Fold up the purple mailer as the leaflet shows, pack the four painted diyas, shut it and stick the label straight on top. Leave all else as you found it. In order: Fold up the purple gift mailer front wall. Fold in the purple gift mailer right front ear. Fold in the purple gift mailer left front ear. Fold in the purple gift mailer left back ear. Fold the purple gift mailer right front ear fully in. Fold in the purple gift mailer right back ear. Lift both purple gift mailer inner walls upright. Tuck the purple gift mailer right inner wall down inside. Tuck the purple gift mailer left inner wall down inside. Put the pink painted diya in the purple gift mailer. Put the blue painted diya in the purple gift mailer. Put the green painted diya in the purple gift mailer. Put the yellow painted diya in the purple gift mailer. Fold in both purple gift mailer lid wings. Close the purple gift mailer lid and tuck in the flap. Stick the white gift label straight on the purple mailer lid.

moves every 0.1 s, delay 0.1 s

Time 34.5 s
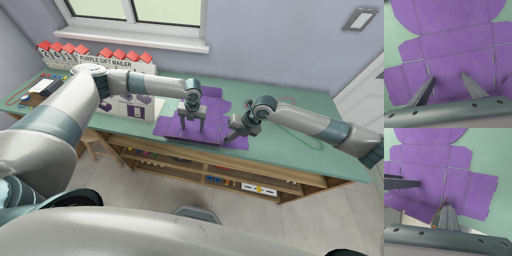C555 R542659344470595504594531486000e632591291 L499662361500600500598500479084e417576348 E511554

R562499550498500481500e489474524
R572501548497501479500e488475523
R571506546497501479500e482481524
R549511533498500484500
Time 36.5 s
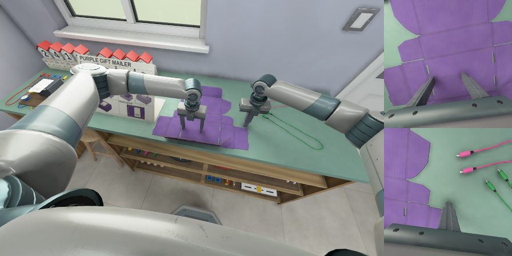C555 R570663369499600500599501486000e624581303 L499662361500600500598500479084e417576347 E511554

R487483501
R489476501501500504500
R485473501501500505500
R479475502501500507500
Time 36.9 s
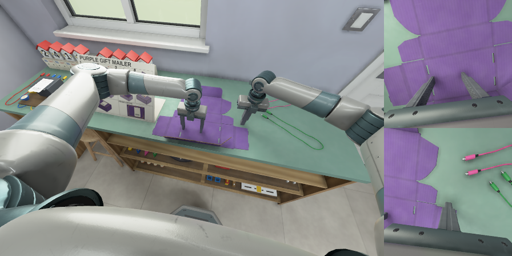C555 R565656370495600501599505486000e624579304 L499662361500600500598500479084e417575347 E511554

R472479503501500508500
R467487504501500509500
R465495505502500510500
R466503505501500510500
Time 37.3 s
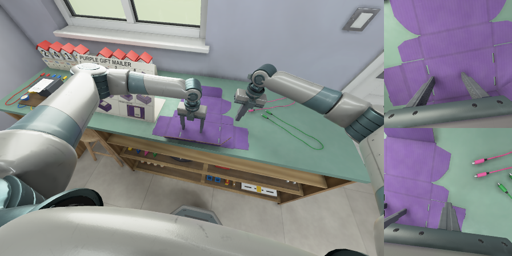C555 R555651371485599502598515486000e621579306 L499662361500600500598500479084e417575347 E511554

R467509504502500510500
R470515504501500507500
R474520503501500505500
R481521502e486512505
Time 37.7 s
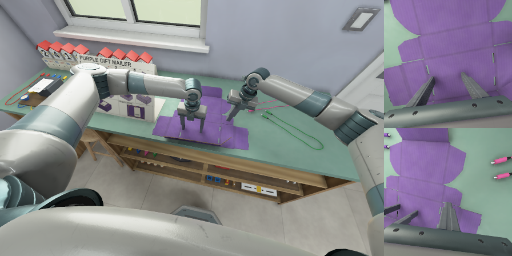C555 R545655372476597503596524486000e619583306 L499662361500600500598500479084e417575347 E511554

R487519501
R494512500
R499503499
R507485498
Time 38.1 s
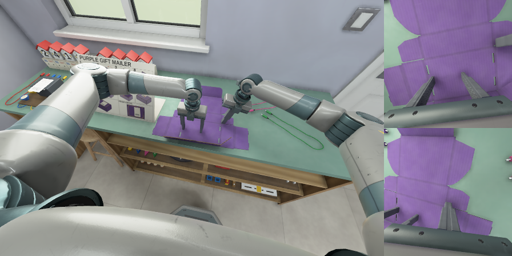C555 R541661373475597503596526486000e615587308 L499662361500600500598500479084e417575347 E511554

R516470497500500498500
R528463495499500493500
R536468492498500487500 L499497499500500499460
R534479489498500485500 L497480495496499498500
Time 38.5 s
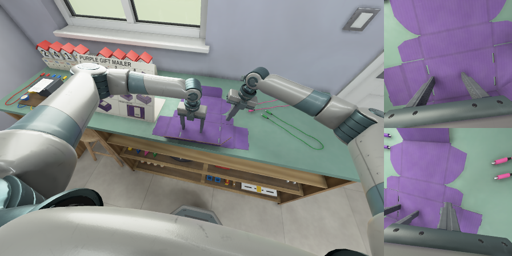C555 R547652372479598503597521486000e618583307 L499662361500600500598500479084e417575347 E511554

R527492483498500485512 L493460488493498497460
R509505467498500487500e501494501 L485449474491498496467
R493514455498500489540 L478451458491498496460
R476523458498500493540 L472459447491499496481
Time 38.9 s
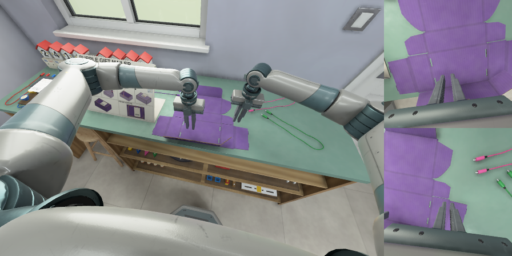C555 R554651363497600501599503486041e621577307 L494648353505600491598494481000e408570346 E511554

R469527472499500497540 L469466443491498497500e459487487
R475528488499500499532 L469476443490498497500e461492485
R487525496 L470488446490498497500e462497483
R496520499 L476502453492499498500e470507484
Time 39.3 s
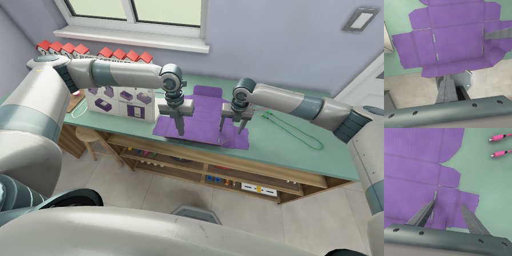C555 R547660356500600500599499485084e616583308 L485639335509598482598488484000e394566341 E511554

R500515499 L483512463495499499500
L491512477
R501508498 L496508489
R501508498500500500500 L499502497499500500500
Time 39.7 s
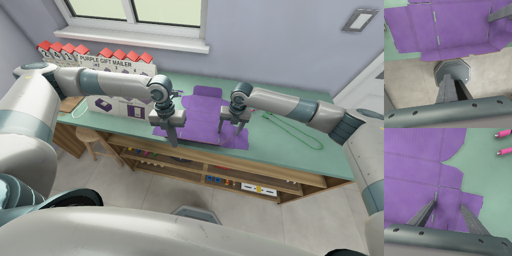C555 R546662357500600500599500485083e616584309 L480642326511597478598486486000e389569338 E511554

hold
hold
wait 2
L501500500
L502500501
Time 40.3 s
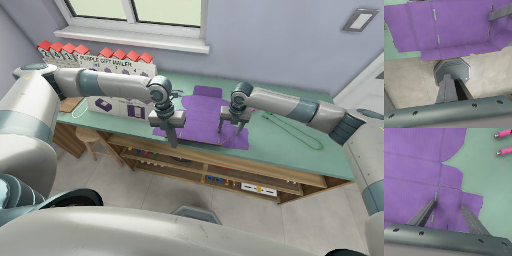C555 R546662357500600500599500485083e616584309 L480642325511597477598486486000e389570338 E511554

hold
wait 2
R504508496
R509508492
R517508486
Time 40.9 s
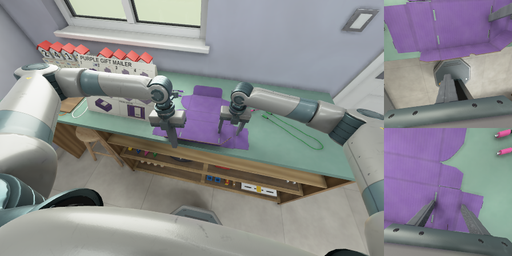C555 R546662357500600500599500485083e616584308 L480643326511597477598486486000e389570338 E511554

R525508479499501500500
R529508475
R530508475
R525508478
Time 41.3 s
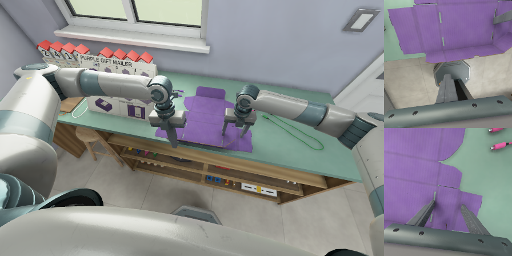C555 R552662352500600500599500485083e622584304 L481643325511597477598486486000e390570338 E511554

R519508483
R512508489
hold
hold
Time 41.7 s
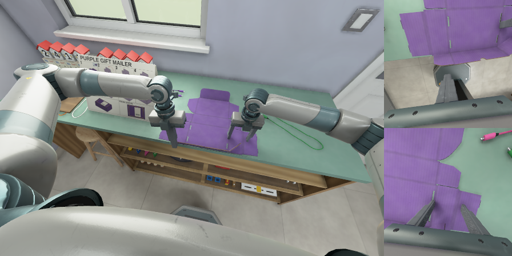C555 R558662347500600500599500485083e628584299 L481643326511597477598486486000e389570338 E511554

R504508495
hold
R503508496 L501501499
R501508498 L499512499502501500500
R499508500 L496524499503503500500
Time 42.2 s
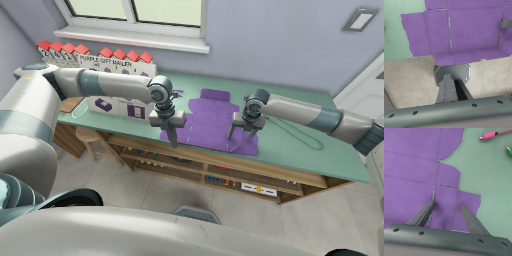C555 R559662347500600500599500485083e628584299 L480643326511597477598486486000e389570338 E511554

L494533500505503499500
R499508500500501500500 L495534503505503499500
L498530514504502499500
L502523527504501499500
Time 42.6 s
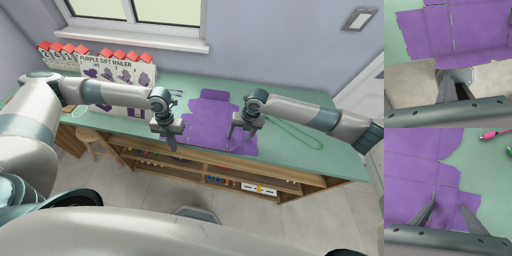C555 R558662348500600500599500485083e627584300 L478654326511598482597486482000e388575336 E511554

L502512538506500496500
L501502542508499493500e489495495
Re498501502 L508493543509498490500
L520489541508497488500
